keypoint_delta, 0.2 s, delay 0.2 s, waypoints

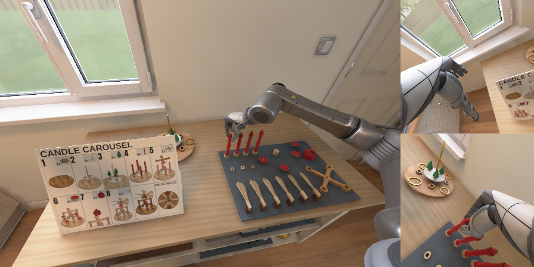R 134 461 509, -2 100 3, -49 -4 87, 7, tips 16 33 134, 17 65 136, 7 47 80, -11 43 71. L -539 162 234, 1 100 0, 41 0 -91, 104, tips 9 10 133, 25 -112 135, 6 -113 135, -11 -113 131. Base. Camera 1388, 0 66 75, 100 0 0

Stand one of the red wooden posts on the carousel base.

R501500501495500504501501492t501512496i501489496m500500496r500500497 L500500500499500499502500500 B500500500
